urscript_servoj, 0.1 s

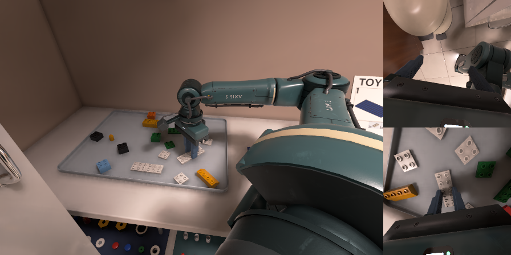R joints 88 84 -93 116 -92 86 -45, 363 -394 803, -1 0 -100, 97 -23 -1, 24. L joints -46 14 -2 125 1 -80 -161, 133 283 528, 0 13 -99, 13 -98 -13, 110. Torso joints 265. Base. Head -50 36. Camera 86 -67 1209, 52 -62 -58, -77 -64 0
servoj([1.5302, 1.4708, -1.6280, 2.0280, -1.6144, 1.4924, -0.7805]) # right
rq_move(198) # right
servoj([-0.7972, 0.2491, -0.0432, 2.1771, 0.0148, -1.3908, -2.8051]) # left
rq_move(0) # left
set_torso([0.265])
set_base([0.000, 0.000, 0.0000])
set_head([-0.8716, 0.6235])

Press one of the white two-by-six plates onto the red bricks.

servoj([1.5539, 1.4848, -1.5993, 2.0375, -1.5897, 1.5380, -0.7867]) # right
rq_move(224) # right
set_head([-0.8701, 0.6241])
